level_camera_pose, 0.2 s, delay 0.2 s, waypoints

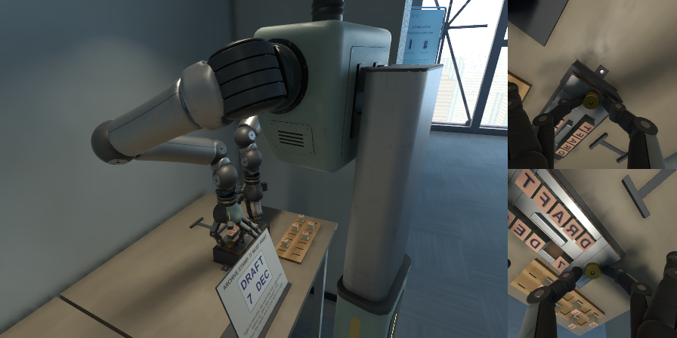R -16 560 916, 1 100 0, -43 0 90, 29, tips 0 -24 145, 23 102 129, 0 23 147, -23 103 129. L -94 561 768, 0 100 0, -99 0 -10, 29, tips 0 24 145, 23 -103 129, 0 -23 147, -23 -102 129. Base. Camera 1423, -1 37 93, 100 3 0
R496640479501600500457500590029t500500500i500500500m500500500r500500500 L476640442500600500401500490029t500500500i500500500m500500500r500500500 B500500500

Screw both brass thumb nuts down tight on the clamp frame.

R496640479501600500457500590025t500503500i500499501m500496500r500500501 L477640442500600500401500490025t500497500i500501501m500504500
